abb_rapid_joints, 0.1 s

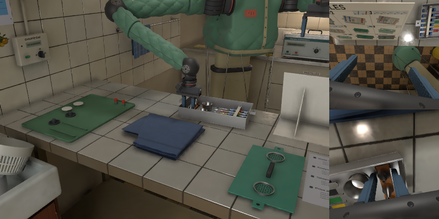R joints 72 87 -106 128 -114 65 83, 471 -483 36, 0 -1 -100, -59 -81 0, 31. L joints 93 32 -82 114 -84 98 -151, 657 4 397, 0 0 -100, -81 -59 0, 110. Torso joints 856. Base. Camera 1707 -849 589, -90 18 -40, 20 98 0
T_ROB_R: MoveAbsJ [71.9,86.5,-105.6,128.0,-113.9,64.9,83.4], vmax, fine, tool0;
T_ROB_R: g_MoveTo 31.4;
T_ROB_L: MoveAbsJ [93.2,31.5,-81.9,113.9,-83.8,97.7,-150.7], vmax, fine, tool0;
T_ROB_L: g_MoveTo 110.0;
Set_torso [856.1];
Set_base [0.0,0.0,0.0];

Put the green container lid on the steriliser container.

T_ROB_R: MoveAbsJ [73.1,87.9,-103.6,129.6,-111.7,67.5,82.6], vmax, fine, tool0;
